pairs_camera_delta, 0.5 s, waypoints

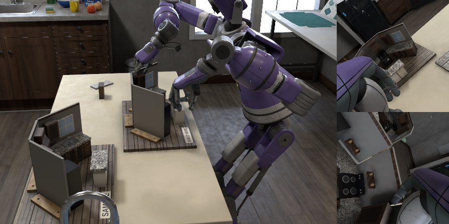R -123 -170 1738, -34 69 64, -63 33 -70, 34, tips 16 13 124, 16 79 125, 6 45 64, -10 42 56. L 53 -19 1263, -1 90 44, 100 3 -4, 21, tips 14 -29 124, 24 -65 125, 7 -65 126, -10 -40 66. Base. Camera 831, 1 -90 -44

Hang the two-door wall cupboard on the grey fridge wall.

R: position x=+0 y=-15 z=-8 rotation rx=+0.0 ry=+0.1 rz=+0.0 grip=+3 thumb thumb_x=-1 thumb_y=-2 thumb_z=+0 index index_x=-1 index_y=+4 index_z=+0 middle middle_x=+0 middle_y=-1 middle_z=+10 ring ring_x=+0 ring_y=-2 ring_z=+9 | L: grip=+1 thumb thumb_x=+0 thumb_y=+0 thumb_z=+0 index index_x=+0 index_y=+0 index_z=+1 middle middle_x=+0 middle_y=+0 middle_z=+0 ring ring_x=+0 ring_y=+0 ring_z=+0 | base forward=+0 left=+0 turn_left=+0.0
